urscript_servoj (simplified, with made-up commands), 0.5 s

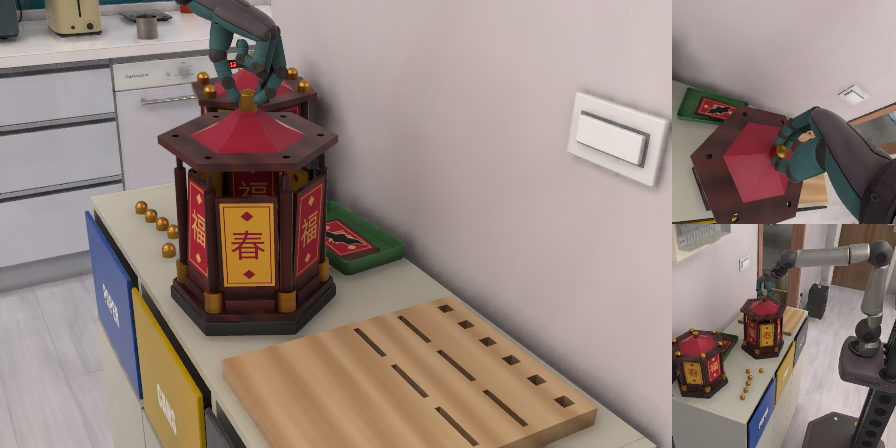R joints -4 7 5 93 -25 50 43, 555 26 1194, 0 0 -100, 92 -39 0, 14, tips 15 31 124, 24 59 125, 7 60 125, -10 42 56, -22 41 51. Torso joints 699. Base. Camera 155 -830 1450, 48 77 -42, 85 -52 2
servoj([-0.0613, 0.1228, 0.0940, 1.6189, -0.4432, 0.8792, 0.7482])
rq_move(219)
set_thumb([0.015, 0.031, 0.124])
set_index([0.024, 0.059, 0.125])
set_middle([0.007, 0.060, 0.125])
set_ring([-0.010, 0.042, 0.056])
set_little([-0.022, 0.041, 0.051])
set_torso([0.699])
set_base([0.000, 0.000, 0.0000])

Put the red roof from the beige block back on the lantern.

servoj([-0.0613, 0.1236, 0.0932, 1.6265, -0.4442, 0.8700, 0.7516])
rq_move(254)
set_thumb([0.017, 0.052, 0.117])
set_index([0.022, 0.051, 0.122])
set_middle([0.005, 0.047, 0.118])
set_ring([-0.011, 0.043, 0.056])
set_little([-0.021, 0.041, 0.051])
set_base([0.000, 0.000, -0.0003])
